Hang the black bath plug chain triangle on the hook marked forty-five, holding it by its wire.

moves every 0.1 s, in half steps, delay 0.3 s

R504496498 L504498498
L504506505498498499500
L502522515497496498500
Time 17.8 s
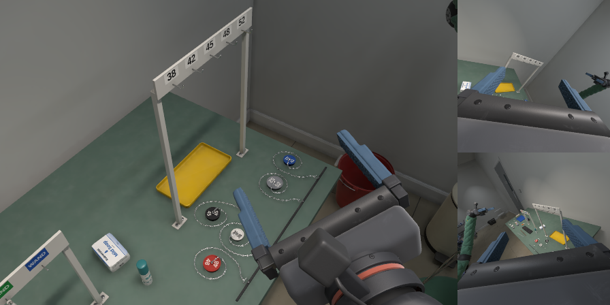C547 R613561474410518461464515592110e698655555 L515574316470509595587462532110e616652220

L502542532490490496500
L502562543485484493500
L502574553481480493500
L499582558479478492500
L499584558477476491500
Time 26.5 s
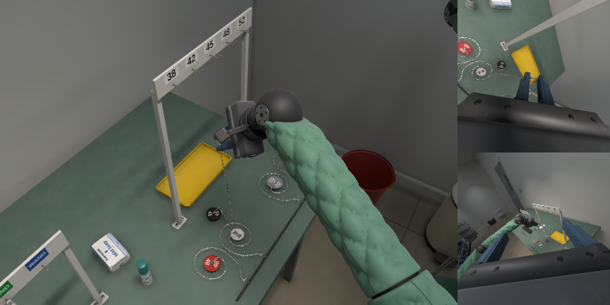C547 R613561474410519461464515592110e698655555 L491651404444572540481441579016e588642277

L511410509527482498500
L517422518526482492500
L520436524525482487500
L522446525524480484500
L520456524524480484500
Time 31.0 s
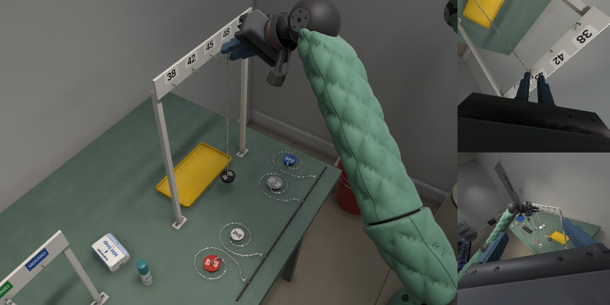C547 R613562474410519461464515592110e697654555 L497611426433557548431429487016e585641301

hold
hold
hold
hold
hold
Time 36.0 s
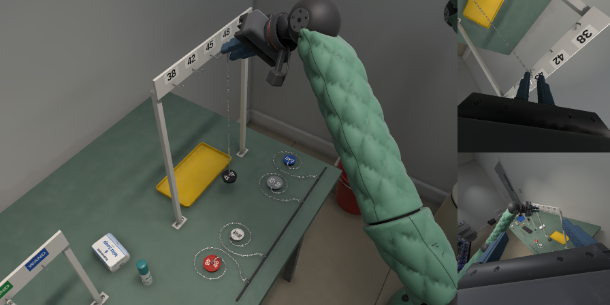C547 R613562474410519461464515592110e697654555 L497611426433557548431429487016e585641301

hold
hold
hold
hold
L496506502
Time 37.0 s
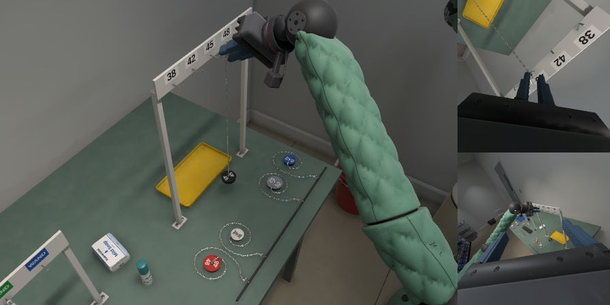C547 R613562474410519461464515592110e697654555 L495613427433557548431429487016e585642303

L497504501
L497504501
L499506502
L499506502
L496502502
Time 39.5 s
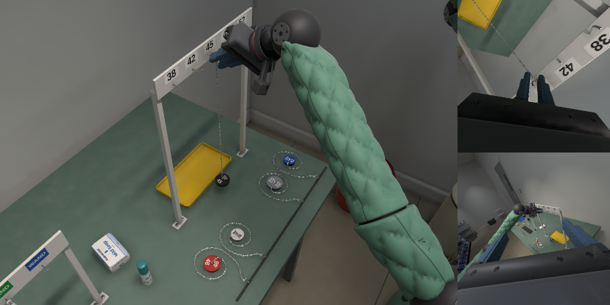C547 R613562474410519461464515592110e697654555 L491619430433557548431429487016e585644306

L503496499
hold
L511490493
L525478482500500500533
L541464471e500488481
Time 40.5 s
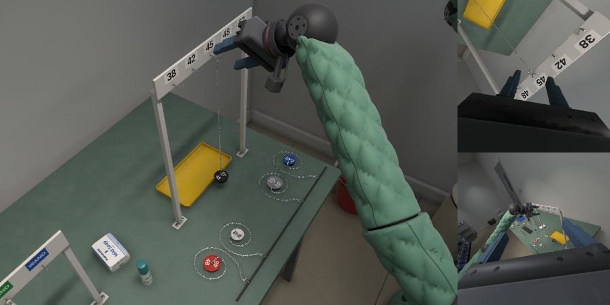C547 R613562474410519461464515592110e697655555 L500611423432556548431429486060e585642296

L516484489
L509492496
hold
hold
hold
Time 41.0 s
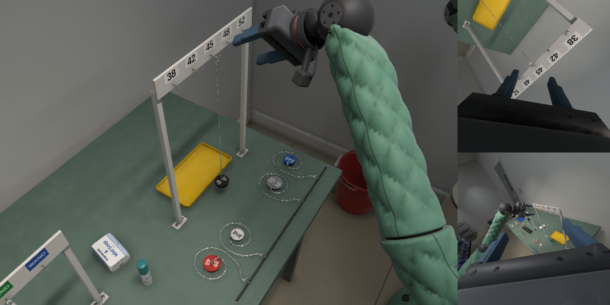C547 R613561474410519461464515592110e697655555 L508605418433556548431429486060e585640292

hold
L504496498
hold
hold
hold
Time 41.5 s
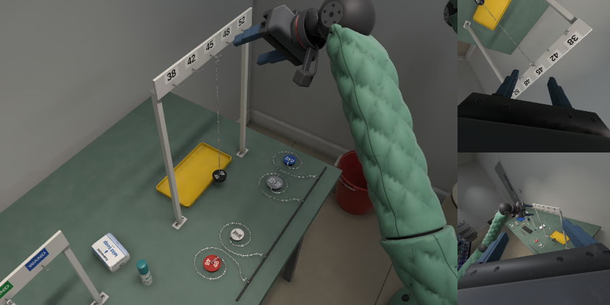C547 R613561474410519461464515592110e697654555 L508605418433556548431429486060e586640292

hold
hold
hold
hold
hold
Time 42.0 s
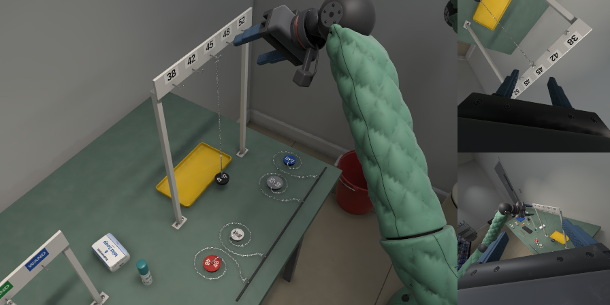C547 R613562474410519461464515592110e697655555 L508605418433556548431429486060e586640292

hold
hold
hold
hold
hold
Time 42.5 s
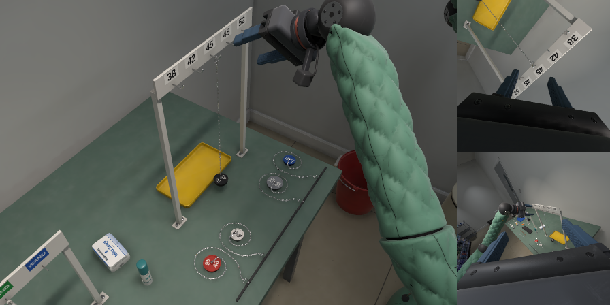C547 R613562474410519461464515592110e697655555 L508605418433556548431429486060e586640292

hold
hold
hold
hold
hold
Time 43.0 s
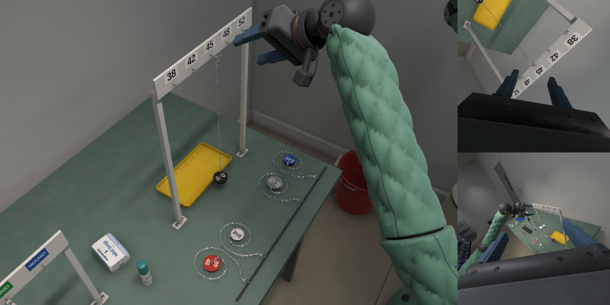C547 R613562474410519461464515592110e697655555 L508605418433556548431429486060e586640292

hold
hold
hold
hold
hold
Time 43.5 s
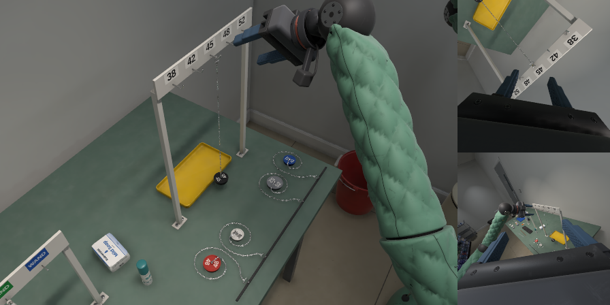C547 R613562474410519461464515592110e697655555 L508605418433556548431429486060e586640292

hold
hold
hold
hold
hold
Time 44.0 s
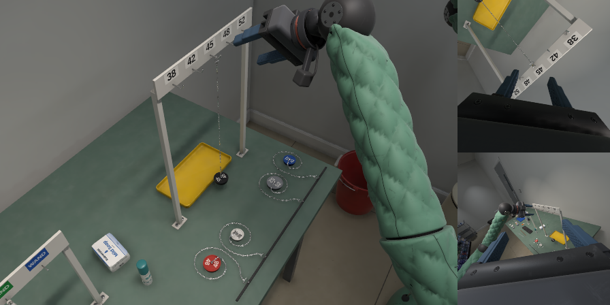C547 R613562474410519461464515592110e697655555 L508605418433556548431429486060e586640292

done
